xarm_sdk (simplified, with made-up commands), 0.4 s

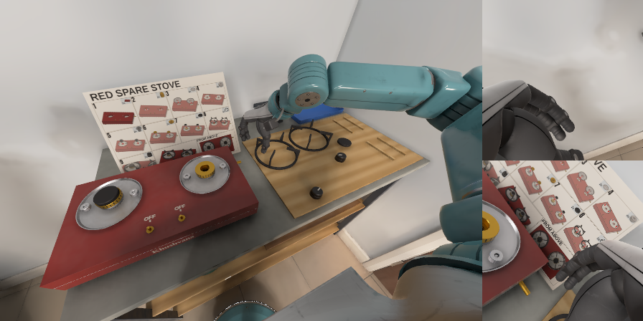R 506 -212 971, 0 0 -100, 96 29 0, 61, tips 15 8 124, 24 85 125, 7 85 126. L 544 522 1007, 0 0 -100, -95 -31 0, 22, tips 15 -28 124, 23 -65 125, 7 -65 125. Base. Head -23 46. Camera 179 -31 1276, 64 -27 -72, -39 -92 0
right.set_servo_cartesian([506.2, -211.6, 970.9, 179.8, 0.0, 106.6])
right.set_gripper_position(543)
right.move_thumb(15.0, 8.4, 124.4)
right.move_index(23.9, 84.9, 125.3)
right.move_middle(6.8, 84.6, 125.6)
left.set_servo_cartesian([543.9, 522.0, 1006.7, -179.8, -0.2, -72.2])
left.set_gripper_position(196)
left.move_thumb(15.3, -28.3, 124.3)
left.move_index(23.4, -65.5, 125.1)
left.move_middle(6.5, -65.4, 125.3)
base.move(0.0, 0.0, 0.0)
head.move(-22.8, 45.8)

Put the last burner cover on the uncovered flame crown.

right.set_servo_cartesian([505.3, -316.2, 962.1, 179.9, -0.1, 99.4])
right.set_gripper_position(544)
right.move_thumb(15.1, 8.4, 124.4)
right.move_index(23.9, 85.1, 125.3)
right.move_middle(6.7, 84.7, 125.6)
left.set_servo_cartesian([543.8, 522.0, 1006.8, -179.8, -0.2, -72.2])
left.set_gripper_position(199)
left.move_thumb(15.1, -28.1, 124.3)
left.move_index(23.4, -65.6, 125.0)
left.move_middle(6.7, -64.9, 125.3)
base.move(0.0, -0.1, 0.0)
head.move(-22.7, 45.8)
